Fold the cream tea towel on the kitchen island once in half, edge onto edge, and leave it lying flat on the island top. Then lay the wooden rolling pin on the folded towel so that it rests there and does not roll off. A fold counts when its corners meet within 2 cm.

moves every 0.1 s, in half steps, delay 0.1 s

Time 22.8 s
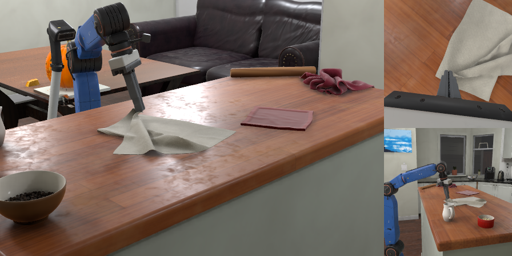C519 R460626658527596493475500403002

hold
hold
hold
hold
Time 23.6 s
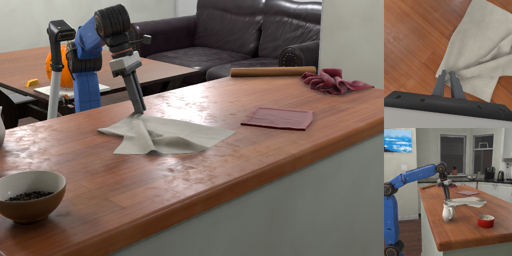C519 R460623658527596493474500403019

R489448432498518492500
R486464408496524491500
R485476398494526490504
R487482395494526490500
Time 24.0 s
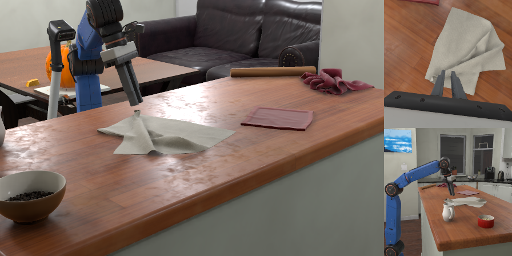C519 R458615640531594487460500408023

R487486395494526490500
R488492393494526490500
R489498391491526491500
R491504392491526491500
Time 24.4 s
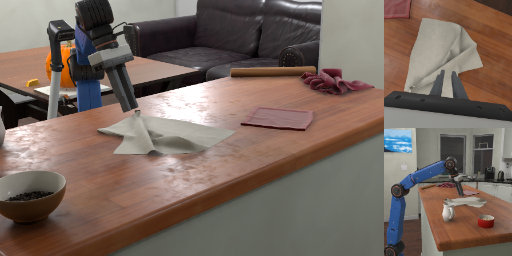C519 R456614618534591477444500417023

R492508393490526492503
R492512393490524492500
R491516395490524492500
R490516397490524492500
